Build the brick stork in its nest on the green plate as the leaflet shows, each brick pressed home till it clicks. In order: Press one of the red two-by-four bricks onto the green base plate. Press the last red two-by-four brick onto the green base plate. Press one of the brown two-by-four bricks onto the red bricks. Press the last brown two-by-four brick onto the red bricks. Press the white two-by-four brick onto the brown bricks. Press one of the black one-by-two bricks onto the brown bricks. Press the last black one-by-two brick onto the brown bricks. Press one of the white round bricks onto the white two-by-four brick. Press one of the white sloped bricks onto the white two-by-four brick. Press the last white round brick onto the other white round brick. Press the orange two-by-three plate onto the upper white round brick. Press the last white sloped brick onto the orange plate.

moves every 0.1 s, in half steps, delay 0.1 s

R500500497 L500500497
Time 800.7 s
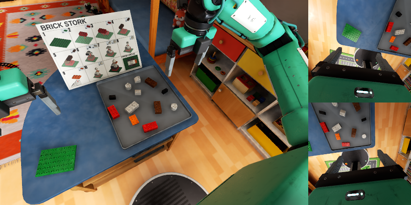C556 R530577338500600500586500550110e609562360 L433580287499600500586501551110e388566215

B500496494
B501486479
B502474463
B502468455
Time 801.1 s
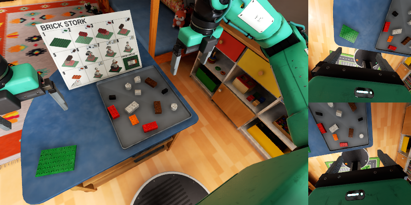C556 R538576341501600500589499546110e615562359 L438581293500600500588500547110e390565221

B501471459
B500482473
hold
hold
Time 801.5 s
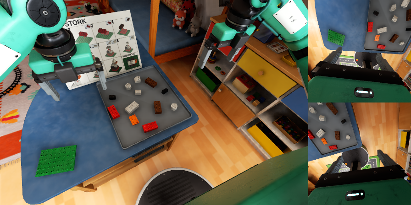C556 R560577348500600500593500537110e642563357 L456580311499600499593501538110e402565246

hold
hold
hold
hold
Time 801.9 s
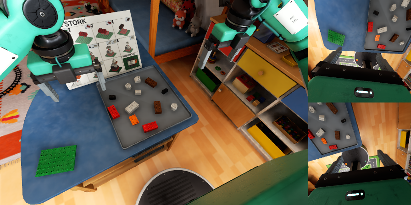C556 R559577347500600500593500537110e643563356 L456581310499600500593501538110e402565247

hold
hold
hold
hold
R513500501 L512508500500500500470e499494497
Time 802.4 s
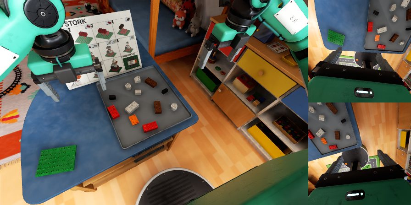C556 R559577347500600500593500537110e643563356 L456581310499600500593501538110e402565247

R528500500e521494492 L522520502e498488496
R550500502e551480481 L540536503e503482502
R569498506e576468466 L555552505e505480512
R588498508e594462451 L568564507e509488524
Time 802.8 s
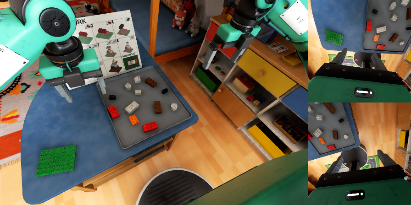C556 R565577347500600500593500537110e650561354 L460585311500600499593501538080e402562247

R597498508e600462441 L574572509e515512537
R597498508e589478439 L576574510e518528548
R590498509e573502448 L576576510
R576500505e548512461 L574576509
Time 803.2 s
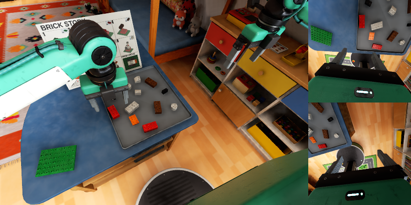C556 R584576349500600500593500537110e672554341 L475601312499600499593501538080e405562255

R561500503e536512470 L575576507501502498500
R540500503e519508483 L575576507
R525500501e509506493 L574574509
R513500501e500500500 L571576509
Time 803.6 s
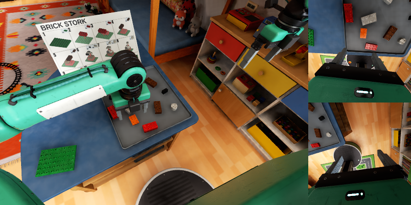C556 R597577350500600500593500537110e682556332 L490617314500600500593500537080e412570268

L566574506
L553564505
L539552504
L522536502
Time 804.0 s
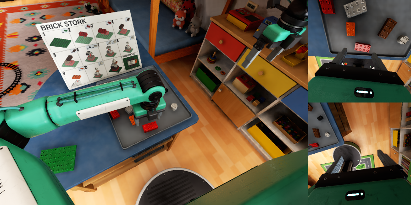C556 R598577351500600500593500537110e683556331 L504633316500600500593500537080e420579278

L508524498
hold
L501502498
hold
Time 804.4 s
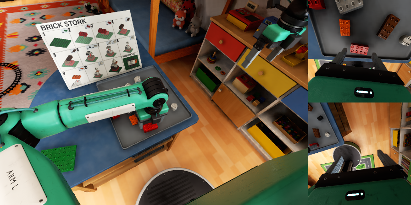C556 R598576351500600500593500537110e683556331 L506639317500600500593500537080e422583280

hold
L503500499
hold
R505500496 L505500499
L505498499
R505500499
hold
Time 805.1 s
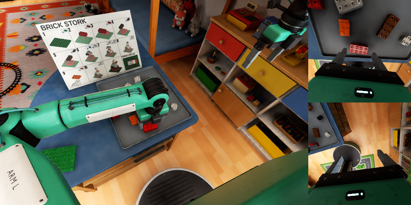C556 R599577350500600500593500537110e684556331 L507639317500600500593500537080e423583280

hold
hold
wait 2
L499510497502502501500
L498522496
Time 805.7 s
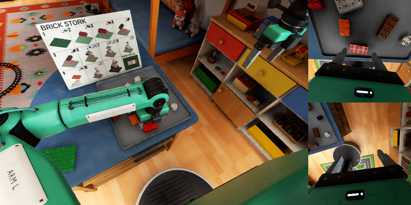C556 R599577350500600500593500537110e684557331 L507639317500600500593500537080e423583280

L499532497
L501536498
L501528498
L501516498
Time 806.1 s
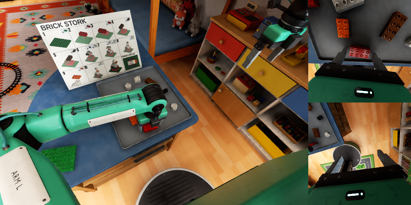C556 R599577350500600500593500537110e684557331 L506646316500600500593500536080e422587279

L503506499
L503502499
hold
hold
L503498499501500503472
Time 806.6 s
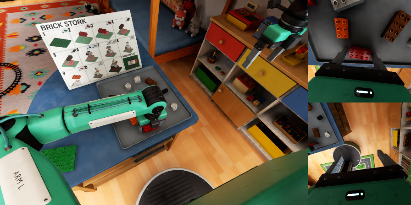C556 R599577350500600500593500537110e684557331 L506648316500600500593500536080e423588278

hold
L503500499500500500500
hold
R501500498
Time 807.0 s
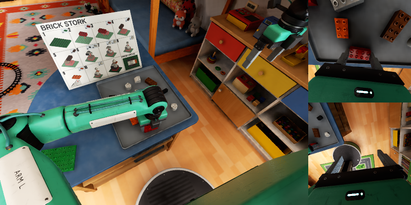C556 R599577350500600500593500537110e684557331 L506648316499600501593501536063e423588279

hold
hold
hold
L501486498
L497472498
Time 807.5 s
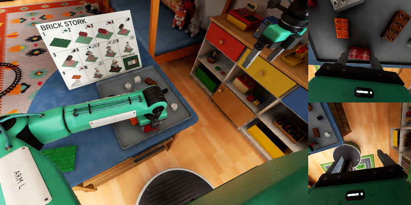C556 R599577350500600500593500537110e684556331 L506647316499600500593500536063e423588279

L478456490500502500500
L454448480
L428456472500504500500e443466432
L409474465499506502500e436472411
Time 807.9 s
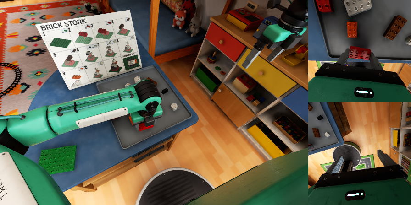C556 R599577350500600500593500537110e684556331 L499638314500600501594500535063e418583274

L400488462499506502500e439478399
L400494462499504502500
L400498462500504500500
L400500462500506500500
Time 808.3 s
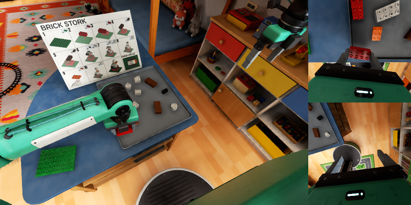C556 R599577350500600500593500537110e684557331 L477635306500600501595500531063e405578253

L398500461499506502500
L398500461499506502500
L400502462499506502500
L400502462499506502500e492482403
